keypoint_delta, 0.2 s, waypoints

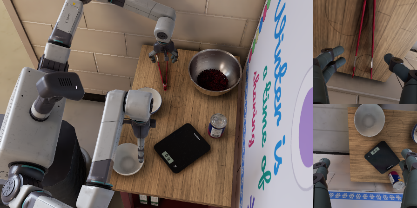R -54 1169 562, 0 100 0, 5 0 100, 126, tips 0 -75 146, 12 74 147, -12 74 147. L 25 1399 1086, 0 100 9, -99 1 -10, 72, tips 0 44 145, 12 -45 146, -12 -44 146. Camera 1474, 0 86 52, 100 1 0

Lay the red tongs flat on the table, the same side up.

R500500500500501500501501500 L500456500504500501495500500t500500500i500502500m500501500
